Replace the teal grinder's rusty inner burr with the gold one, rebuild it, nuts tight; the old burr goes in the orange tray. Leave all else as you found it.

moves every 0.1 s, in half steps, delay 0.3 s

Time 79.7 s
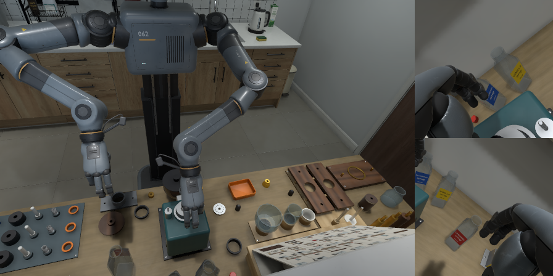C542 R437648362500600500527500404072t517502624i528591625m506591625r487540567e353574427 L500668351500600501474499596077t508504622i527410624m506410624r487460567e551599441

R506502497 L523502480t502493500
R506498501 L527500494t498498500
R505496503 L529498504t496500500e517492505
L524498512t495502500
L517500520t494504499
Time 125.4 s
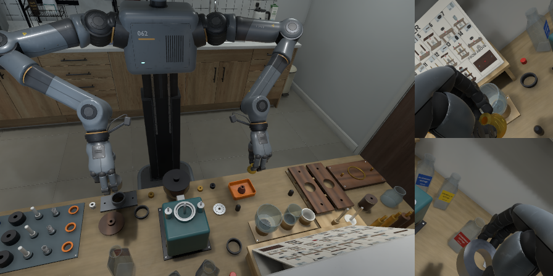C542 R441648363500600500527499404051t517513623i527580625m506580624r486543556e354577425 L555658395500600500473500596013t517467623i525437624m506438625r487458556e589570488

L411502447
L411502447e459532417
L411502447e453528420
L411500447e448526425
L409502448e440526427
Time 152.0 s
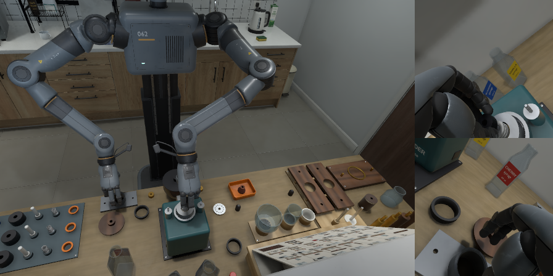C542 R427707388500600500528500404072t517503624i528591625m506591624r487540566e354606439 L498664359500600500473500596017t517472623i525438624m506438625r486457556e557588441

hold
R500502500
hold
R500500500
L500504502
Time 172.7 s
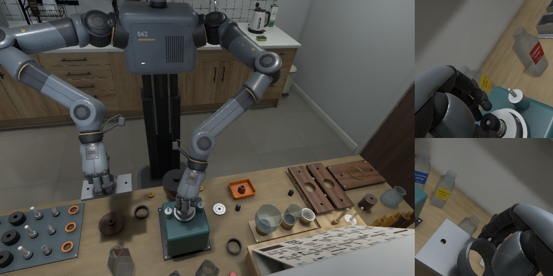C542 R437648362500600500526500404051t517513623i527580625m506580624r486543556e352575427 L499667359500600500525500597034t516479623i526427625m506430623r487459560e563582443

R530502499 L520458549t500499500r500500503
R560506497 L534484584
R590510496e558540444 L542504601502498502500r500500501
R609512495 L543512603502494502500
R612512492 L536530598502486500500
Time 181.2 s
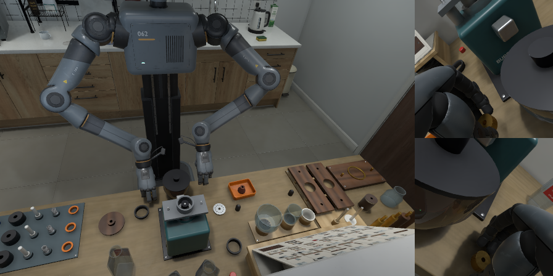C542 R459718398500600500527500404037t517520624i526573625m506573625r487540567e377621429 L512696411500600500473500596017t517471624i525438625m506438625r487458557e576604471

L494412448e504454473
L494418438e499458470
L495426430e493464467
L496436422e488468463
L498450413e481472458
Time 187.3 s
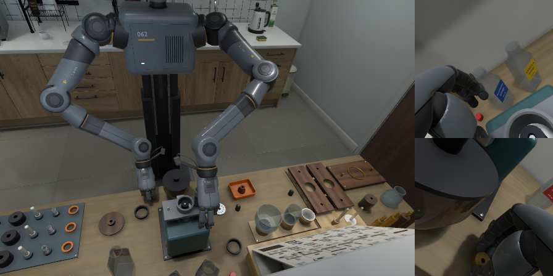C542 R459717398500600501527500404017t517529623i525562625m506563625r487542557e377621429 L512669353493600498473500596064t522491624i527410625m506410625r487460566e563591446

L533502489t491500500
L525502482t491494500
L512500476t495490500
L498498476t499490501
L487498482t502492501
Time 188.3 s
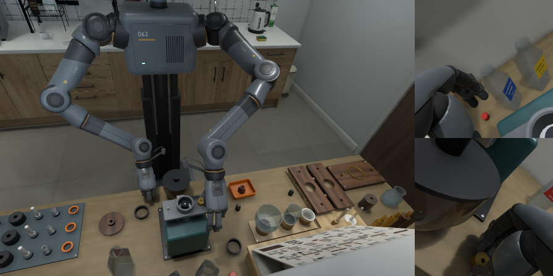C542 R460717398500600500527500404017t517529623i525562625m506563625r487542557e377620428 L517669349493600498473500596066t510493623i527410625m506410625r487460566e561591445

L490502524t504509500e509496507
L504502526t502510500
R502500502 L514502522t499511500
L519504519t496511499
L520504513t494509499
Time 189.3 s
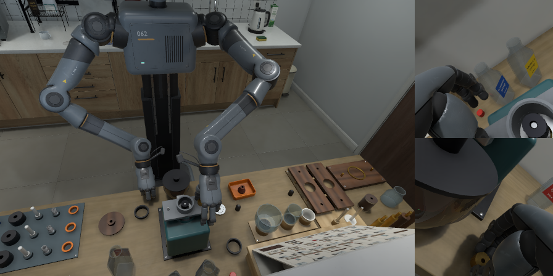C542 R459717398500600500527500404017t517529623i525562625m506563625r487542557e377620428 L514669354493600498473500596077t521504623i527410625m506410625r487460566e564591447

R500500500 Lt495490500
R500500498 Lt497490500
R500496498 L509500494t498489500
R502470498 L519500493t499489501
R502440498 L527500490t499488501
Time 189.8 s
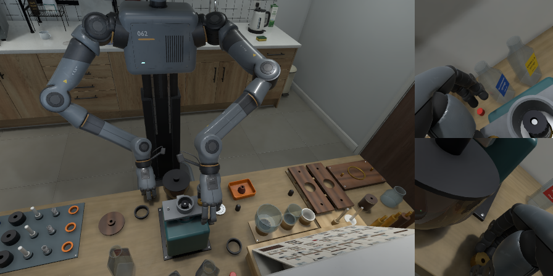C542 R459717399500600500527500404017t517529623i525562625m506563625r487542557e377620428 L514669355493600498473500596076t514503623i527410625m506410625r487460566e564591448

R501414496e473458482 L528500483t500487501
R499400494e470450478 L521500478t502485501
R496394486t500511497i500495498m500494497r500501499e469444481 L506500477t504486501
R486396478t500513497i500494498m500493497e469442485 L495500479t505491500
R476402463e468436487 L487498484t505497500
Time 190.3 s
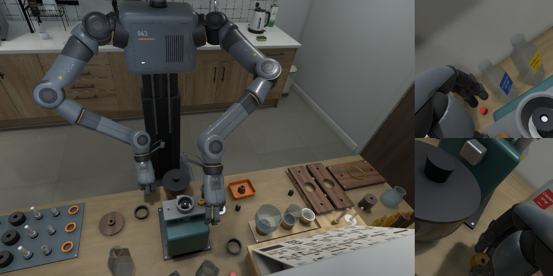C542 R459702398500600500527500404017t517529623i525562625m506563625r487542557e371612425 L518669354493600498473500596072t511499623i527410625m506410625r487460566e565590448

R472410450e468432489 L484498490t502505500
R470418440e470430493 L485498496t501508500
R467424432t501513496e473432498 L484500501t500509500
R462426429e476432502 L481502509t500510500
R460426429e480434503 L482502517t501511500
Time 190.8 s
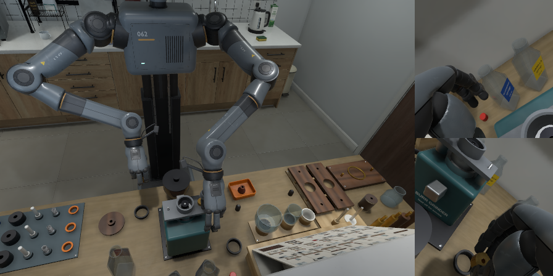C542 R454676389500600500527500404017t516529624i525561624m506563624r486543556e362594422 L516669349493600498473500596062t517488623i527410625m506410625r487460566e561591445

R461426431 L489502522t500512499
R463428435 L498502527t500515499
R470440448 L510502527t497516498
R480454461498502502500 L522504521t495515498
R493474481 L530502513t493510498
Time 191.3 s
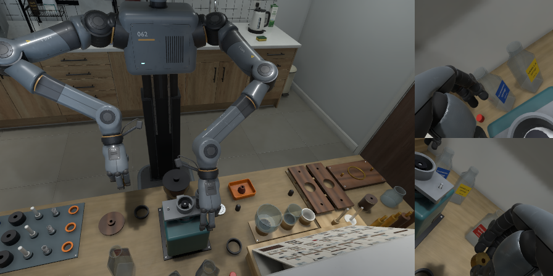C542 R444656369501600501527501404017t516529623i525561624m506563624r486543556e356577423 L512669351493600498473500596063t521490624i527410625m506410625r487460566e562591446

R501492494500500502500 L533502503t492503499
L527500492t493497500
R500502498 L518500483t496494501
L505500481t499492501
L495500481t501492501e488494488
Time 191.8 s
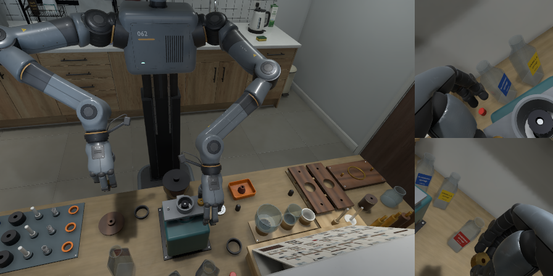C542 R441648362500600500527500404017t516529623i525561624m506563624r486543556e355573424 L517669354493600498473500596081t515508622i527410625m506410625r487460566e565591449

L487498482t504492501
R498500500 L480498487t506493501
L475500494t507495501
L470500501t509497501
R496500501 L469502509t510500501
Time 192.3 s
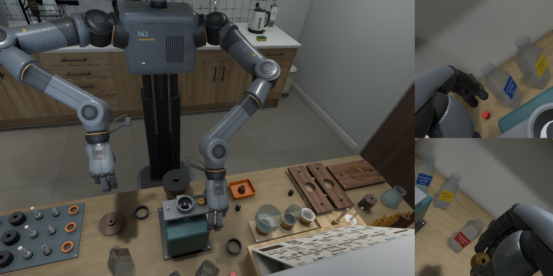C542 R441648362499600500527501404017t516529623i525561624m506563624r486543556e355573423 L518669350493600498473500596071t510498623i527410625m506410625r487460566e562590446

L476502516t508505501
L489502522t505507500
R505498503t502513496 L506500523t502507500
L516500522t499506500
L521502517t496506500
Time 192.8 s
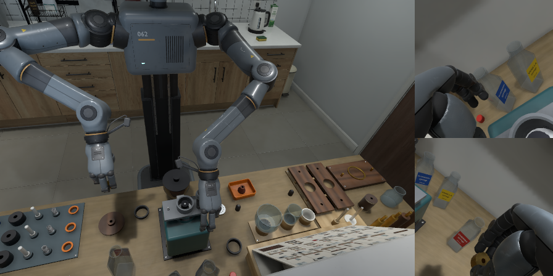C542 R440648362500600501527501404017t516529623i525561624m506563624r486543556e355573424 L512669350493600498473500596065t521492624i527410625m506410625r487460566e561591445

R502498500 L526504510t494506499
L531502503t493504499
L531500493t492500499
L528500485t491495500
L523500476t489491501
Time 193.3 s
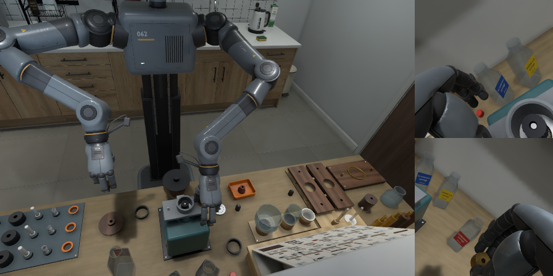C542 R440648362500600500527501404017t517529623i525561624m506563624r486543556e355573424 L514669354492600498473500596076t526503623i527410625m506410625r487460566e565591448

L513498470t488487501
R501504494 L499498466t491483500e483492482
L482500475t498485500
R494500499 L472500490t502490500
R492498503 L474498502t505499501
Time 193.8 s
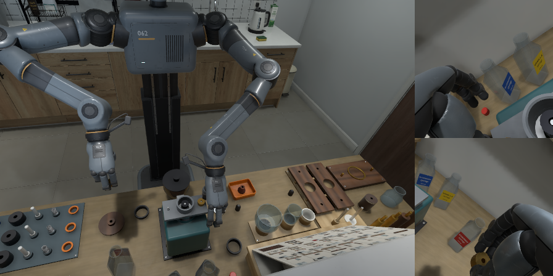C542 R441648363499600500527500404017t517529623i525561624m506563624r486543556e356573423 L519669352493600498473500596076t511503623i527410625m506410625r487460566e563591447

L480496511t506504501
R503498504 L486498516t506508501
L495504521t504510500
R504500499 L504504524t502513500
L512504524t499515500
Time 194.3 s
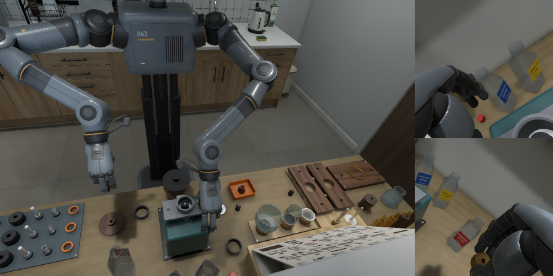C542 R440648362500600500527500404017t517529623i525561624m506563624r486543556e355573424 L513669350493600498473500596060t515487623i527410625m506410625r487460566e561591445

R501496504 L518504522t496516499
L519504515t493515498
R505498503 L520502509t491510498
R506500499 Lt491503499
Lt494498500
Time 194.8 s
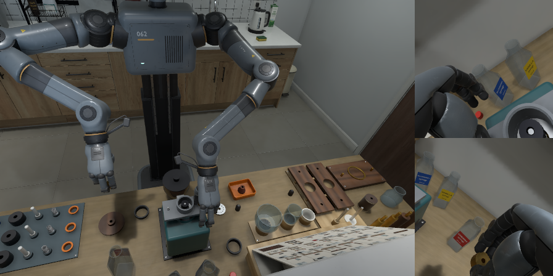C542 R440648362500600500527501404017t517529623i525561624m506563624r486543556e355573424 L513669354493600498473500596072t524499624i527410625m506410625r487460566e563591447

R498500498 L501500496t496495500
L508500497t498493500
L517498495t500491501
R500500500 L520498489t501490501
L517500481t501490501
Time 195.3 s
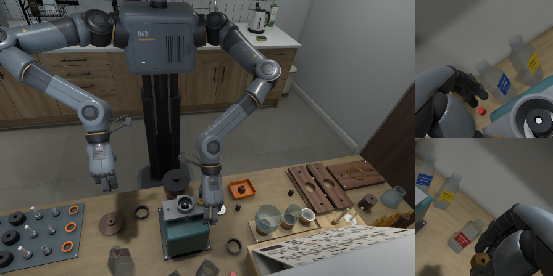C542 R441648362500600500527501404017t517529623i525561624m506563624r486543556e355573423 L515670355493600498473500596079t513506622i527410625m506410625r487460566e565591448

L506500477t503489501
L496498476t505490501
L487498480t506491501
L479498485
L475498494t506498500
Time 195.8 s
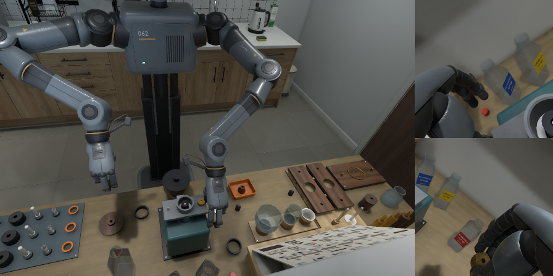C542 R441648362499600500527500404017t517529623i525561624m506563624r486543556e355573424 L519670352493600498473500596071t512498623i527410625m506410625r487460566e564591447

L474498502t506501500e491498491
L481500509t503504500
L488500514t501506500
L497500519t500507500
R502498502 L501502522t499509500
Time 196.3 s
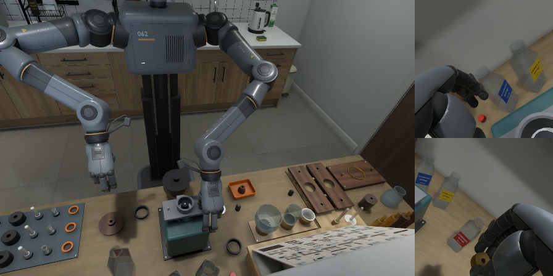C542 R440648362500600500527501404017t517529623i525561624m506563624r486543556e355573424 L514669349493600498473500596063t519490623i527410625m506410625r487460566e561591444

L511502520t496510500
L519502519t494511500
L521502515t492511499
R504498501 Lt490511499
Lt489511498
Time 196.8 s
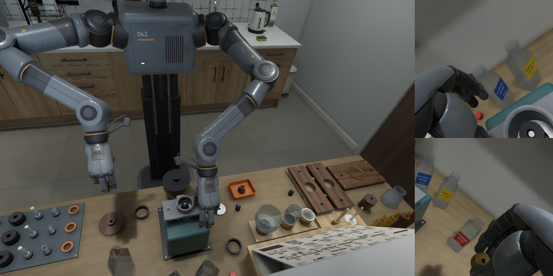C542 R440648362500600501527501404017t517529623i525561624m506563624r486543556e355573424 L513669353493600498473500596064t524491624i527410625m506410625r487460566e563591447

R507498503 Lt487506498
Lt488500499
R500500500 Lt491496500
R496500499 L501500496t496494500
L507500495t500493501
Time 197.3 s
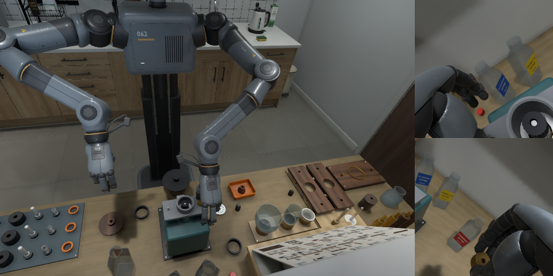C542 R441648362500600500527500404017t517529623i525561624m506563624r486543556e356574423 L515669355493600498472500596079t516505622i527410625m506410625r487460566e564591448

R496500501 L513498494t503492501
L519498489500500500500t504491501
L516500483t505490501
L508498476t505490501
L496498476t506491501
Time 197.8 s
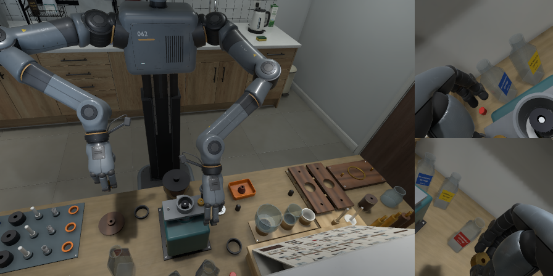C542 R440648362500600500527500404017t517529623i525561624m506563624r486543556e355573424 L517669355493600498473500596076t511503622i527410625m506410625r487460566e565591448

L487498482t507494501
L480500489t506497501
R500498502 L477500496t506501500e486498488
R502498502 L478500501t505503500
L481500509t503505500
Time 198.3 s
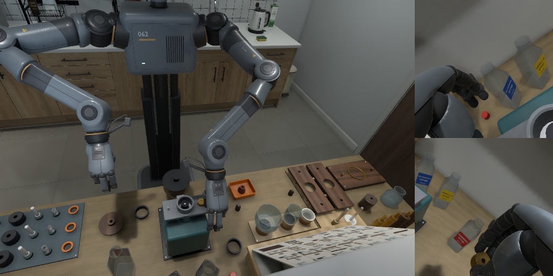C542 R440648362499600500527501404017t517529623i525561624m506563624r486543556e355573424 L518669349493600499473500596064t514491623i527410625m506410625r487460566e562591446

L486500516t501506500
L495500519t499507500
L501500522t497509500
L511502520t495511500
R502498502 L519502519t493511499
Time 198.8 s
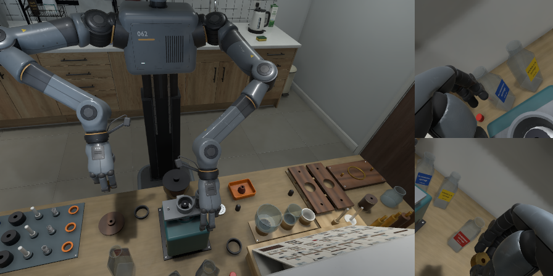C542 R440648362500600501527501404017t517529623i525561624m506563624r486543556e355573424 L513669350493600498473500596062t522489624i527410625m506410625r487460566e561591445

L519504515t491513499
Lt489515498
R505496505 L516504510t487516498
L516504512t486517497
L514502510t487508498i500504500m500503500
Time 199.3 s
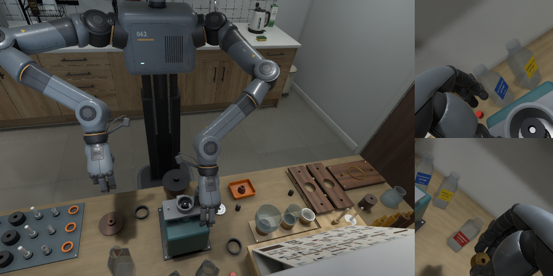C542 R440648362500600501527501404017t517529623i525561624m506563624r486543556e355573424 L513669353492600498472500596063t525490625i527410625m506410625r487460566e563591447

L503492495t490498499i499509500m500508500
L496482485502500498500t491494499i499513500m500512500
L500478500502488498500t494491500i499505500m500511500
R500500500 L504484524502476498500t497497500i500505500m500505500
L504492536502470498500t499497500m500503500e507498505
R496500501 L500498536501468496500t500500499i500501500
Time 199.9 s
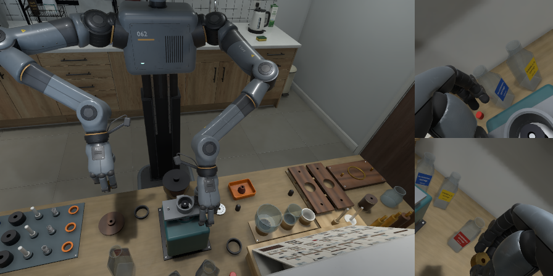C542 R441648362500600500527500404017t517529623i525561624m506563624r486543556e356573423 L513667351493600498470500595051t519488624i526421625m506420625r487460567e562590445

L497506531503468495500t500494499i500503500m500504499r500500499
R496498501 L494512525503468495500t500499500i500501500m500501500r500500501
L495516517503466495500t500495500i500503500m500502500r500500499
R502500500 L498516512503466495500t500501500i500499500m500498500r500500501
L497512509502474498500t500501500i500499500e478508487
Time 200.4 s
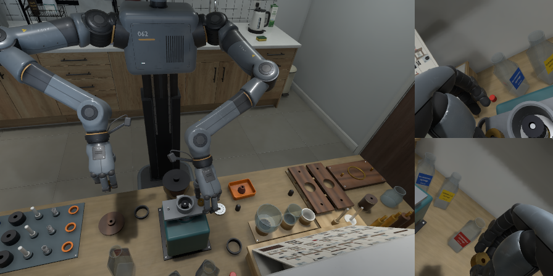C542 R441648362500600500527500404017t517529623i525561624m506563624r486543556e355573424 L513666360496600499444499583041t517482623i526424625m506426624r487460566e560593445

L499508506502482498500i500499500
R502498502 L501504506502490498500
L503500504500496500500
hold
L500500500500500500500
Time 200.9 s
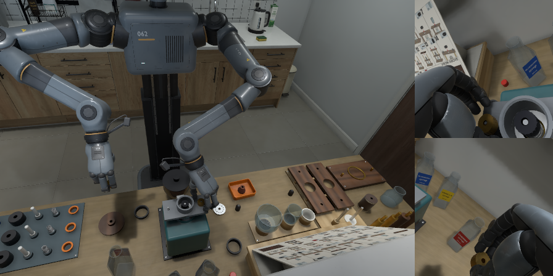C542 R440648362500600500527501404017t517529623i525561624m506563624r486543556e355573424 L512669363500600500425499567041t517482623i526424625m506424624r487460567e555595442

Lt500497500i500503500m500502500
L500500500t500495500i500505500m500504500
R500500500 Lm500504500
Lt500496500i500505500m500504500
Lt500497500i500505500m500504500
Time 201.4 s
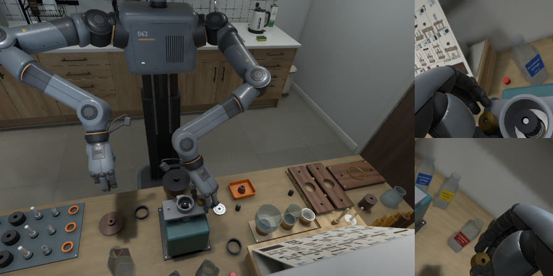C542 R441648362500600500527501404017t517529623i525561624m506563624r486543556e355573424 L512670363500600500425499566039t517481623i526426625m506425624r487460567e555595442

Lt500497500i500505500m500504500
Rt501512497m500492497 Lt500497500i500505500m500504500
Lt500497500i500505500m500504500
Lt500497500i500505500m500504500
Lt500496500i500500499m500504500
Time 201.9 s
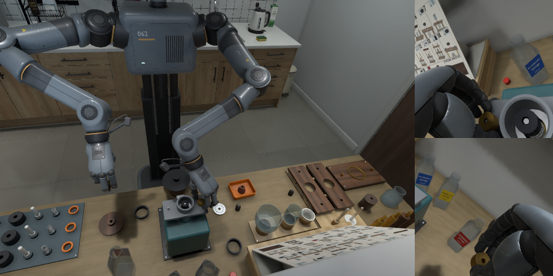C542 R441648362500600500527501404017t517529623i525561624m506563624r486543556e355573424 L512669363500600500425500566026t517475623i525433625m506431624r487460567e555595442

Li500499499m500504500
Lt500501500i500499500m500504500
Lt500499500m500499500
Lt500492498i500504499m500503498r500500498
Lt501485496i499507498m500506497r500500497
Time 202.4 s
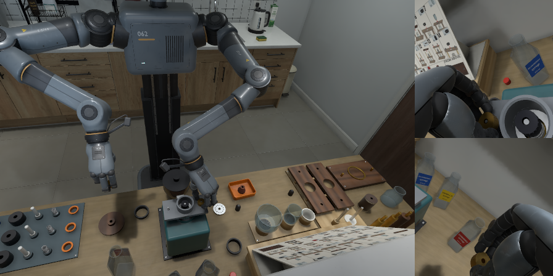C542 R441648362500600500527501404017t517529623i525561624m506563624r486543556e355573424 L512669363500600500425500566020t517472624i525434624m506437625r487460567e555595442

Lt501489497i500505498m500505498
Lt501488497i500505499m500506498r500500497
Lt502487496i500506498r500500497
Lt502486496i499507498m500507498r500500497
Lr500500497
Lt502486496r500500497
L500498500500506500500t502485496i499507498m500507497
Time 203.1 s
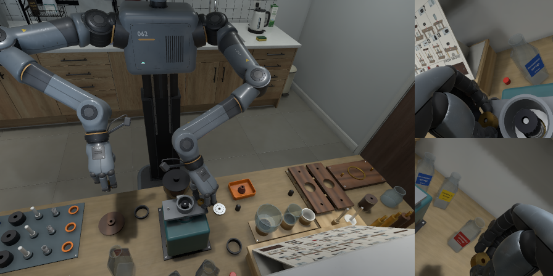C542 R441648362500600500527501404017t517529623i525561624m506563624r486543556e355573424 L512670363500600500425499566017t517470623i525436624m506438624r487460562e555595442

L500500500500538500500r500499498
L502500498500574500500t502484495i499508498r500499498
L502498500500590500500t501483495m500507497e558464533
L500500500500594500500t499480493i499509497m500507497r500499499
L500500498500596500500e540458524
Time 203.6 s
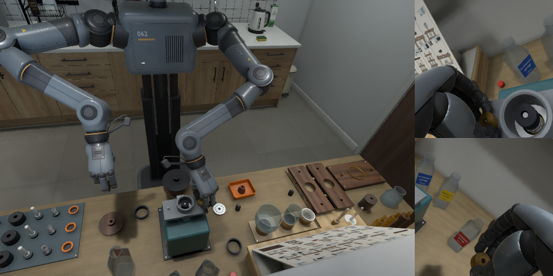C542 R440648362500600500527500404017t517529623i525561624m506563624r486543556e355573424 L512670363500600501446499584016t519470623i525436624m506439624r487459558e561593446

L495498497498588502500i499511497m500505498r500499499
L495498497498556502500t498481494i499512497m500503499r500499499
R496500499 L491496497
hold
hold
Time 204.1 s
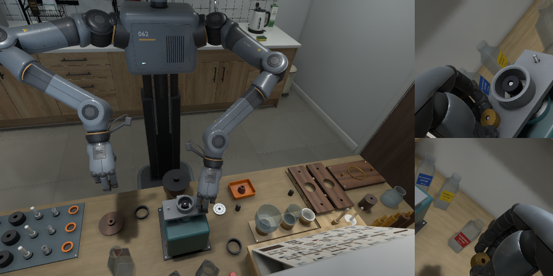C542 R441648362499600500527501404017t517529623i525561624m506563624r486543556e355573424 L514670363500600500517500599013t517468623i525434625m506444622r486458556e570584451

Lt500486496i499510497m500500499
L490496500t500495499i500503499m500501500
Lt500501500i500499500m500499500
L492498499i500498500m500499500
Lt500501500i500498500m500498500
R500500500 Lt500501499i500497500m500498500
Lt501504499i501495500m500492500r500501502
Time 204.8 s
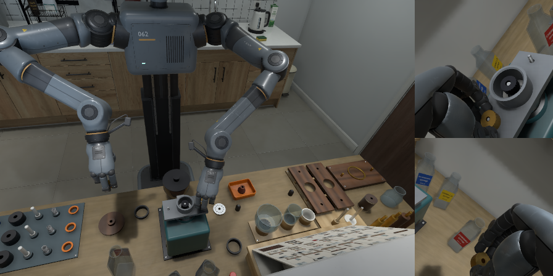C542 R441648362499600500527501404017t517529623i525561624m506563624r486543556e355573424 L513669363500600500519500598017t517471624i525434625m506442623r486457556e570583451

R504500499 L496498501t501511500i501490500m500483501r500501505
R525506494 L496486503t500517500i501486500m500475501r500502507
R551516488e535524464 L500472502t500518500i502484500m500479501r500502506
R578522484e557534449 L507456503t499514500i501486500m500485501r500501505
R596526479 L510448513i501493499m500493500
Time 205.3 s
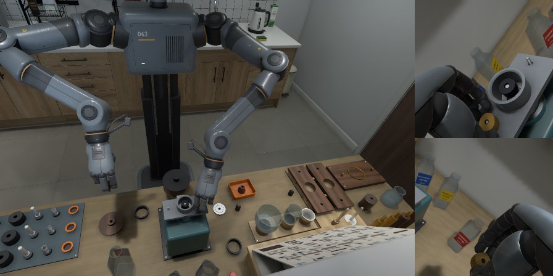C542 R441648362500600500527501404017t517529623i525561624m506563624r486543556e357575422 L512669363499600500519500598036t518479623i526425625m506429624r487458559e570583451

R602528478 L527460542i500498500m500497500r500500502
R600528480 L542480572t500501500e546472560
R594526481 L549498590501498504500r500500501e548480571
R590524482 L543508590502494510500
R574522484 L525522581503486518500
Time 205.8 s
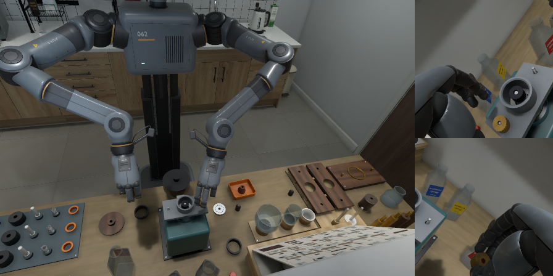C542 R464655356499600501527501404017t517529623i525561624m506563624r486543556e377586409 L516658369500600500519500598070t517496623i528410625m506410624r487460566e578575459

R555516487 L508526566502480524500
R527510492 L496530549502478526500
Re508496497 L488530540500478528500
R498500500 L486530537500478528500
R498498502500500498500 L486532537500478528500
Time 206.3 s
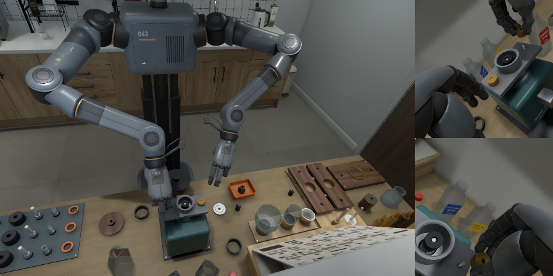C542 R485661353499600501527501404017t517529623i525561624m506563624r486543556e394593404 L523662390485599499507502600070t517496623i527410625m506410624r487460567e586578478

L488532536500478528500
L488532536500478528500
L488532536500478528500
L486532539500478526500
L484534539500478526500
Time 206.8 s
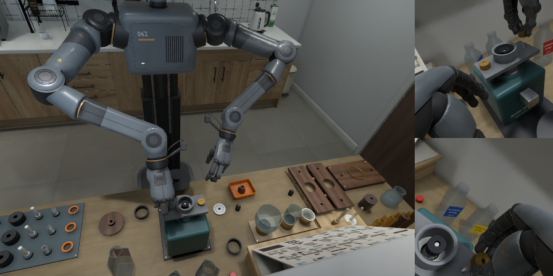C542 R485661353500600501527501404017t517529623i525561624m506563624r486543556e393592404 L518670400460592494486501599070t517496623i527410625m506410624r487460567e587590491

L484540537500478526500e479558558
L486562527501482522500e467570548
L484582517500488514500e455582537
L485578506
L490558500500498502500
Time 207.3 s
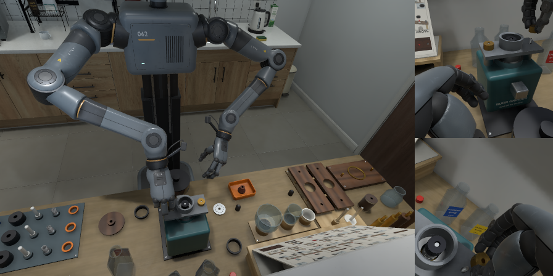C542 R485661353500600501527501404017t517529623i525561624m506563624r486543556e393592404 L514680409441579484466494594070t517496623i527410625m506410624r487460567e582606506

L494530499
hold
hold
hold
hold
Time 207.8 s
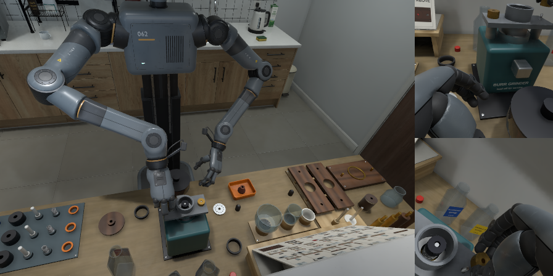C542 R485661352500600501527501404017t517529623i525561624m506563624r486543556e393592404 L511695411438576482463492592070t517496623i527410625m506410624r487460567e574617509

R505506505
R507514509
R506518511
R504516510
R503512506
R500510500
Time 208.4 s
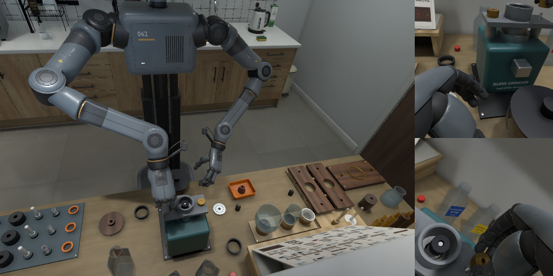C542 R486663354500600501527501404017t517529623i525561624m506563624r486543556e394594404 L511695411438576482463492593070t517496623i527410625m506410624r487460567e574617509

R500506500
hold
hold
R500506500
R500510500
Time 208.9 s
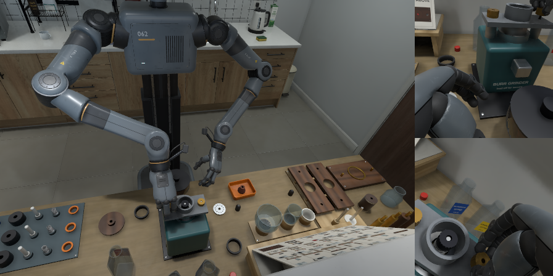C542 R486666355500600501527501404017t517529623i525561624m506563624r486543556e395595404 L511695411438576482463492593070t517496623i527410625m506410624r487460567e574617509

R500508500
hold
hold
Rt501507499i500498500m500496499
R500502498500500498500t500499500i500499500m500499500
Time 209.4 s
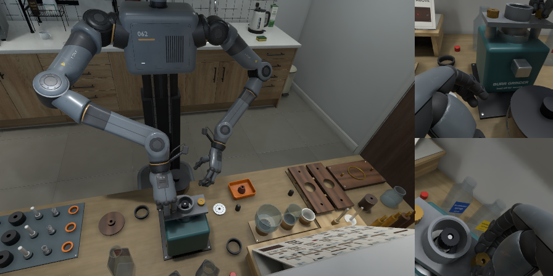C542 R486667355500600500527500404017t517529623i525561624m506563624r486543556e395596404 L510694411438576482463492593070t517496623i527410625m506410624r487460567e574617509

R500502498501500496500i500501500m500501500
R501502496t500499500i500502500m500502500
R501502492500500498500t500499500i500503500m500503500
R500500488499500496500t500498500i500503500m500503500
R501500484t500493499i501510500m500509500r500499504
R501500478500500498500t500488499i501515500m500513500r500497506
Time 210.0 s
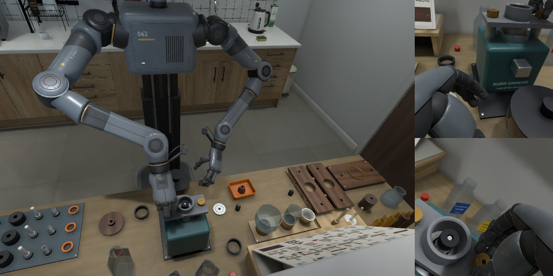C542 R486668354502600501527500404023t517525624i525563625m506565625r486543556e395596405 L511695411438576482463492593070t517496623i527410625m506410624r487460567e574617509

R500502476500500498500t500483499i502519500m500517500r500498507
R502502475501500496500t500480498i502518500m500517500r500499506
R501500478t500483498r500500504
R503498483500500498500r500500503
R510498488500500498500t500503501
